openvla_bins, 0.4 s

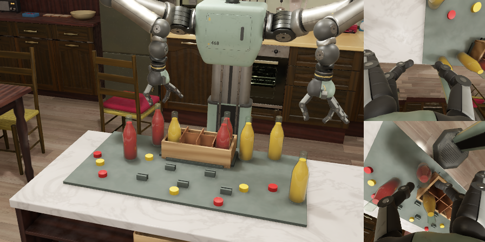R -103 -87 1687, -4 86 51, 87 -22 44, 43, tips 0 -31 145, 23 101 131, 0 30 146, -23 102 129. L 483 -13 1425, -2 91 41, -96 -13 24, 45, tips 0 32 145, 23 -100 131, 0 -31 147, -23 -100 131. Base. Camera 824, 1 -91 -41

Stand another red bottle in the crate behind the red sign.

127 147 136 128 128 128 59 128 132 128 128 128 128 128 124 128 128 128 128 128 128 128 128 128 128 90 128 128 128 128 128 128 128 128 128 128 128 128 128 128 128
